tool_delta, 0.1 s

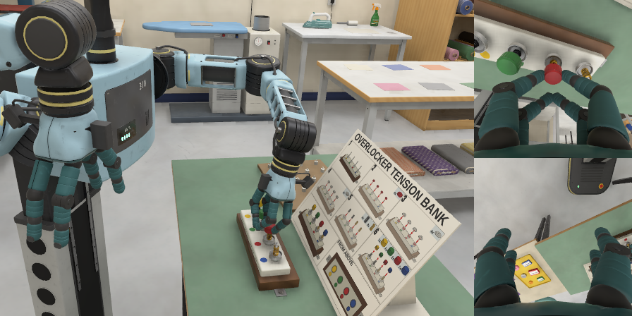R -191 312 481, 0 100 0, 28 0 96, 112, tips 19 -66 131, 19 66 131, -19 66 131, -19 -66 131. L 89 559 814, -23 97 -11, 44 1 -90, 18, tips 19 17 130, 19 -17 131, -19 -6 128, -19 5 128. Base. Camera 660, 2 44 90, 100 -5 0

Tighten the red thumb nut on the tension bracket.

R500500500500500500500 L503489499521500580485t500488495i500520492m500513494r500488494 B500500500
